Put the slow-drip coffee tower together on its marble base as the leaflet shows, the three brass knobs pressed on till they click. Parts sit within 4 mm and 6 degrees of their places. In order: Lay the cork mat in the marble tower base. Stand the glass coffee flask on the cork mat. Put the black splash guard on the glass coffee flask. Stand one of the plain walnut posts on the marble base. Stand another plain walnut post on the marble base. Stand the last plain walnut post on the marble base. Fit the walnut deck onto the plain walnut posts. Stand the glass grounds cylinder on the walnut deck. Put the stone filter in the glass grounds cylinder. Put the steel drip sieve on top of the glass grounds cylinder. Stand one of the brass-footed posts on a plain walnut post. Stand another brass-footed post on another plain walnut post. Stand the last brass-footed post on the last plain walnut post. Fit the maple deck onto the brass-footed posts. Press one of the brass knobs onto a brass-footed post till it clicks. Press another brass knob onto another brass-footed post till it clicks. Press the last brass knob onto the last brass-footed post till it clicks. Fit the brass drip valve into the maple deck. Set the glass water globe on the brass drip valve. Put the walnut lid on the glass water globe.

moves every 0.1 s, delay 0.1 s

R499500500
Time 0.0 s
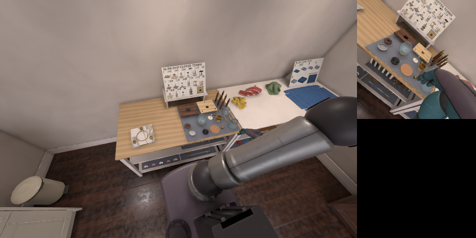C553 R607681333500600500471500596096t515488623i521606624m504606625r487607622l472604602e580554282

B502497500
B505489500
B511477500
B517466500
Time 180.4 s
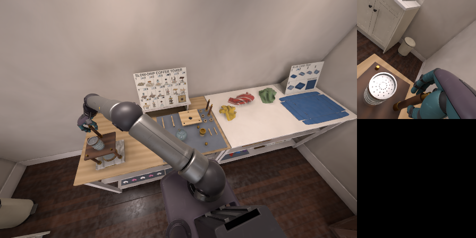C553 R365664354499600501402500478024t515527624i523566625m507567626r490540566l479539559e458583312

R502464499
R502455499
R502452499
R503459499
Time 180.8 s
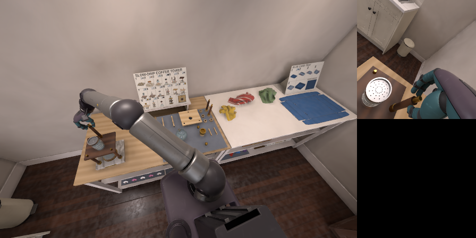C553 R365651354499600501402500479024t515527624i523566625m507567626r490540566l479539559e460578310

R504470500
R511483503499501500500t500497500i500503500m500503500
R521492507499503500500
R535499513500505500500
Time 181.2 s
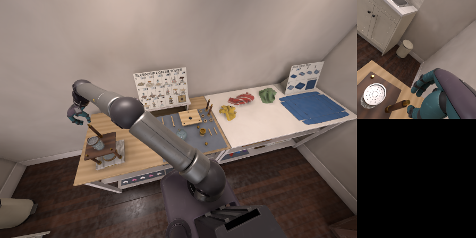C553 R367644354499600501402499479027t515526624i523568625m507568626r490540566l479539559e462574309

R549503517500506500500e527470503
R558506521500508500500e532468505
R564508523500508500500
R566509524500509500500
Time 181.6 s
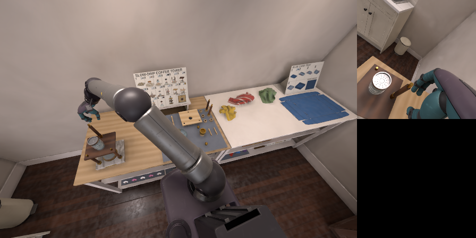C553 R382645360499600501401499487030t515524624i523569625m507570626r490540566l479539559e472563310

R567510524500508500500
R567510525500509500500
R567511525500509499500
R567511525500509499500e529486508
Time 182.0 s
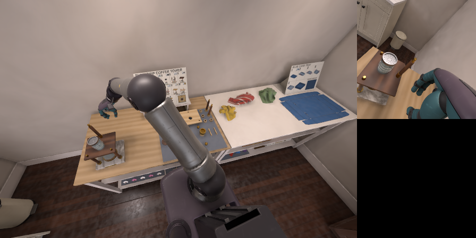C553 R404649368499600501400499497030t515524624i523569625m507570626r490540566l479539559e483555311

R567511524500508499500
R566511524500508500500
R566511524500508500500
R566511524500509500500
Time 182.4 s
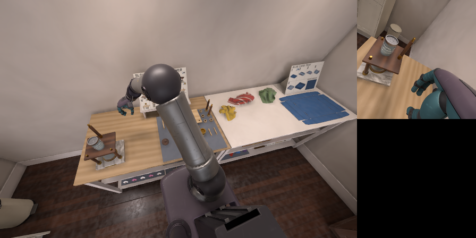C553 R429653376499600501400499508030t515524624i523569625m507570626r490540566l479539559e492552313

R567512525500509500500
R567512525500509500500e525498513
R567512525499509500500e524500515
R566512524499508500500e523502515
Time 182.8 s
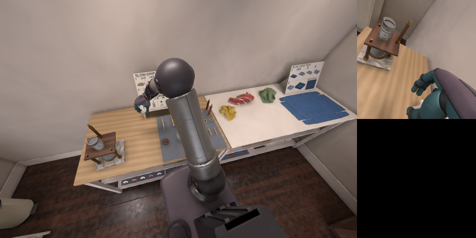C553 R449657383499600501401499517030t515524624i523569625m507570626r490540566l479539559e501551317

R566512524500508500500e522503515
R566513524500508500500e521505516
R566513524500509499500e521506517
R566513524500509499500
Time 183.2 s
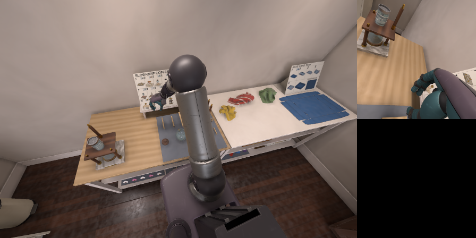C553 R473662392499600501404499528030t515524624i523569625m507570626r490540566l479539559e508552322

R566513524500509500500
R566513524500509500500
R566513525500509500500
R566513525500509500500
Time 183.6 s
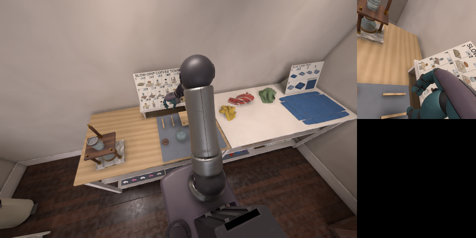C553 R495667399500600500407500538030t515524624i523569625m507570626r490540566l479539559e515555328

R566513524500509500500
R566513524500508500500e527519521
R565513524500508500500e528521521
R566514524500508500500e529523521
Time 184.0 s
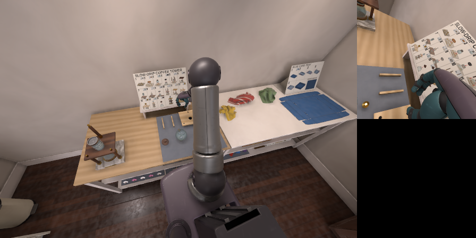C553 R515671406499600500411499546030t515524624i523569625m507570626r490540566l479539559e524562334

R565514524500509500500e528524520
R566514524501509499500e529527520
R565514524501509500500e530529519
R565514524500509500500e531532518
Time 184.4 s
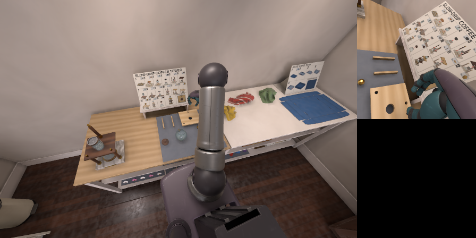C553 R537676414500600500416500554030t515524624i523569625m507570626r490540566l479539559e534570341

R564515524500509500500
R564516524500509499500
R562516523501508499500
R557515520501507500500
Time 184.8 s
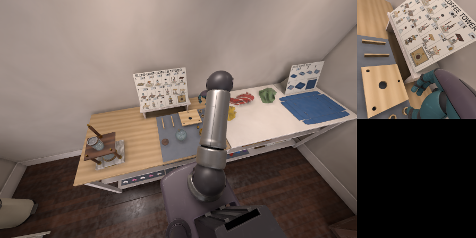C553 R559681422500600500422500563030t515524624i523569625m507570626r490540566l479539559e544582346

R548514517501506500500
R534512512500505500500
R520510507
R510507503
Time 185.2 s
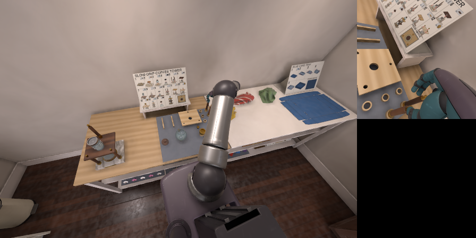C553 R575686427499600500427500568030t515524624i523569625m507570626r490540566l479539559e552594348

R503504500
hold
hold
hold
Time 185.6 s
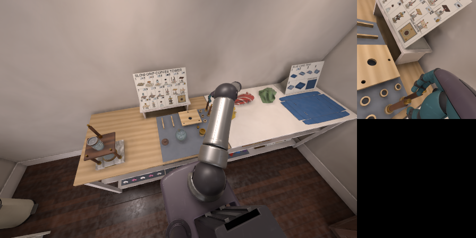C553 R576688427500600500427500568030t515524624i523569625m507570626r490540566l479539559e552595348

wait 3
R498499498
R497499498
hold
hold
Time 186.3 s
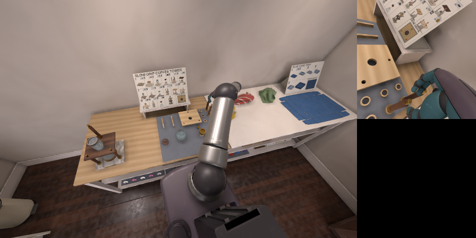C553 R575688427500600500427500568030t515524624i523569625m507570626r490540566l479539559e552594348

hold
R500504499t500503500i500497500m500497500
R500510499t500504499i500498499m500498499r500500499l500500499
R500520499t500501500i500499500r500501500l500500501
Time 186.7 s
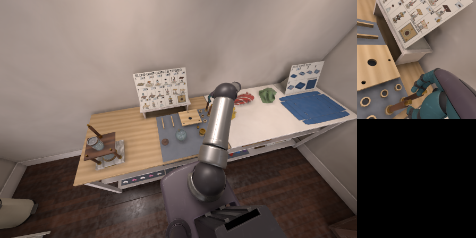C553 R575689427500600500427500568026t515527624i523567625m507568625r490540566l479539559e552595349

R500528499t500503500i500499500m500498500r500500499l500500499e507518502
R500534499t500502500r500500498
R500536498t500499500i501500500m500501500r500500501l501500500
R500529499t500499500i501500500m499500500r500500501l500500501
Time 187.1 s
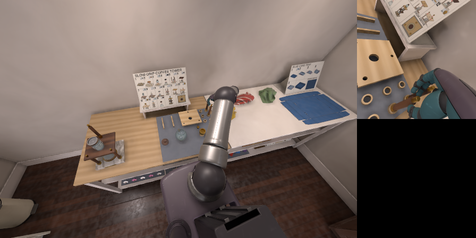C553 R575699427500600500427500568023t515528624i524566625m507566625r490540565l479539559e554602350

R499521499
R499511499m500499500
Ri499500500
hold
